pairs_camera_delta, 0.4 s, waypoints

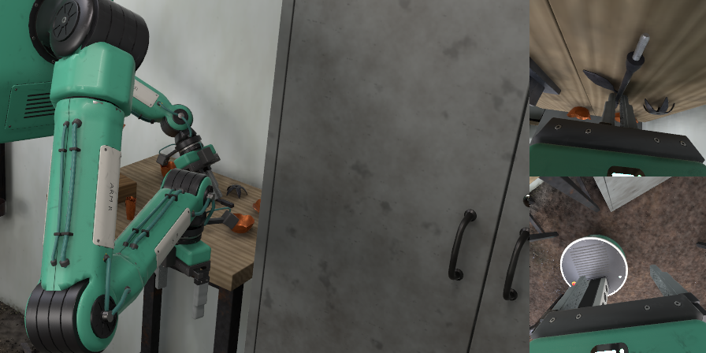R -156 218 1459, -10 92 37, 63 35 -69, 110. L -124 46 1988, 46 89 -2, 56 -27 78, 9. Camera 819, 10 -92 -38

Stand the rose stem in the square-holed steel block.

R: position x=+0 y=+0 z=+0 rotation rx=+0.0 ry=+0.0 rz=+0.1 | L: position x=+2 y=-8 z=-2 rotation rx=+0.3 ry=+0.2 rz=+0.2 grip=-9
